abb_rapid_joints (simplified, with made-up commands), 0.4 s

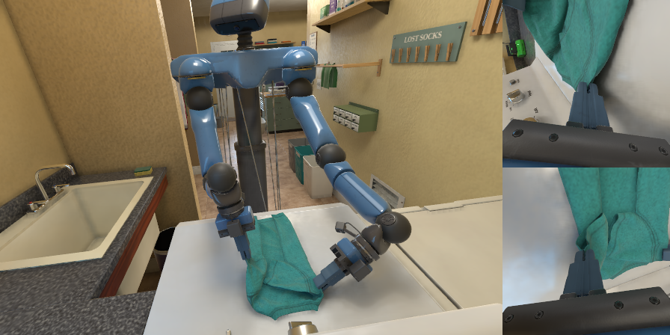R joints -9 33 92 9 -112 19, 625 -97 1010, 19 18 -96, 7 98 20, 2. L joints 4 51 34 55 -85 -7, 717 80 967, 9 -82 -57, 1 57 -82, 3. Torso joints 695. Base. Camera 1113 -103 1478, -91 7 -40, 11 99 -7
T_ROB_R: MoveAbsJ [-8.9,32.7,92.3,9.3,-112.0,18.7], v10, fine, tool0;
T_ROB_R: g_MoveTo 2.1;
T_ROB_L: MoveAbsJ [4.3,51.1,33.8,55.5,-85.2,-7.5], v10, fine, tool0;
T_ROB_L: g_MoveTo 2.5;
Set_torso [695.2];
Set_base [0.0,0.0,0.0];

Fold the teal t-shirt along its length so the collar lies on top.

T_ROB_R: MoveAbsJ [-12.3,36.0,88.5,7.9,-111.0,37.4], v100, fine, tool0;
T_ROB_R: g_MoveTo 0.7;
T_ROB_L: MoveAbsJ [4.3,51.1,33.7,55.5,-85.2,-7.5], v10, fine, tool0;
T_ROB_L: g_MoveTo 0.4;
Set_base [-0.1,0.0,0.0];
